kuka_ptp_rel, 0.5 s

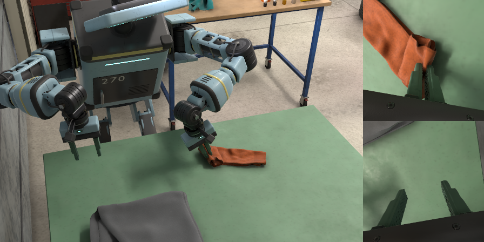R joints 130 39 -83 86 99 -98 -123, 574 -216 174, 2 11 -99, -15 -98 -11, 58. L joints 134 26 -114 94 92 -92 70, 530 199 36, -2 37 -93, 8 -93 -37, 6. Torso joints 353. Base. Camera 1702 -267 1091, -77 24 -59, 30 95 0

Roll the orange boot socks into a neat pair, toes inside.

L: PTP_REL {A1 -0.34, A2 11.37, A3 5.22, A4 4.68, A5 2.19, A6 7.06, A7 -9.70}
L: GRIP(5.0)
